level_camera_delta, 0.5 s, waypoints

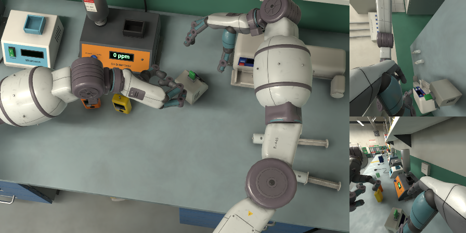R 73 1141 623, -40 81 -42, -72 0 69, 105, tips 21 -5 153, 30 121 155, 6 121 155. L -19 1114 524, 61 49 62, -73 4 68, 27, tips 24 -25 133, 25 -91 135, 9 -54 93. Camera 1312, -1 94 35, 100 2 0

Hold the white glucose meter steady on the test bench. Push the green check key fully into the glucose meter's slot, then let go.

done
